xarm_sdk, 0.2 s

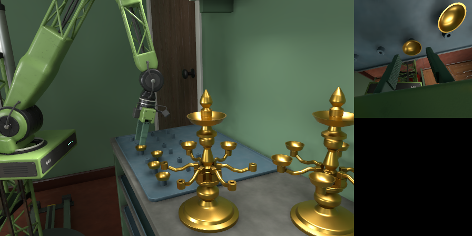R 525 -6 818, -24 -10 -97, 39 -92 0, 58. Base. Camera 704 -1009 1170, -3 97 -25, 100 2 -5
arm.set_servo_cartesian([525.4, -6.4, 817.7, 180.0, 15.0, 22.7])
arm.set_gripper_position(471)
base.move(0.0, 0.0, 0.0)

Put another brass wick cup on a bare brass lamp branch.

arm.set_servo_cartesian([525.4, -6.4, 809.2, 180.0, 15.0, 22.7])
base.move(0.0, -0.1, 0.0)
